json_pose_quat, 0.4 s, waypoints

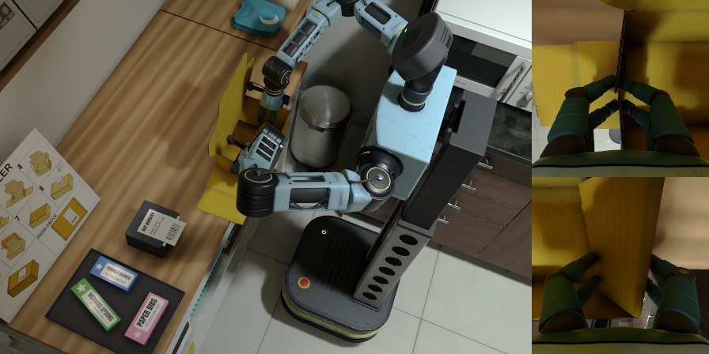R 434 -102 48, 0 0 -100, 3 -100 0, 55, tips 19 -37 132, 19 34 132, -19 35 131, -19 -37 131. L 445 121 45, 35 1 -94, 1 -100 0, 0, tips 19 2 128, 19 -11 132, -19 -7 127, -19 7 127. Base. Camera 132 992 1520, 13 -51 -85, -92 -38 8
{"right": {"position": [0.434, -0.102, 0.048], "rotation": [0.001, 1.000, 0.015, 0.001], "gripper": 0.055, "thumb": [0.019, -0.037, 0.132], "index": [0.019, 0.034, 0.132], "middle": [-0.019, 0.035, 0.131], "ring": [-0.019, -0.037, 0.131]}, "left": {"position": [0.445, 0.121, 0.045], "rotation": [0.002, -0.984, -0.007, -0.178], "gripper": 0.000, "thumb": [0.019, 0.002, 0.128], "index": [0.019, -0.011, 0.132], "middle": [-0.019, -0.007, 0.127], "ring": [-0.019, 0.007, 0.127]}, "base": [0.000, 0.000, 0.000]}

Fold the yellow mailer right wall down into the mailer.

{"right": {"position": [0.434, -0.108, 0.032], "rotation": [-0.003, 1.000, 0.015, 0.000], "gripper": 0.035, "thumb": [0.019, -0.027, 0.130], "index": [0.019, 0.022, 0.130], "middle": [-0.019, 0.023, 0.130], "ring": [-0.019, -0.025, 0.130]}, "left": {"position": [0.445, 0.121, 0.047], "rotation": [0.003, -0.985, -0.007, -0.173], "thumb": [0.019, -0.011, 0.120], "index": [0.019, 0.002, 0.127], "middle": [-0.019, 0.004, 0.121], "ring": [-0.019, -0.004, 0.121]}, "base": [0.001, -0.001, 0.001]}
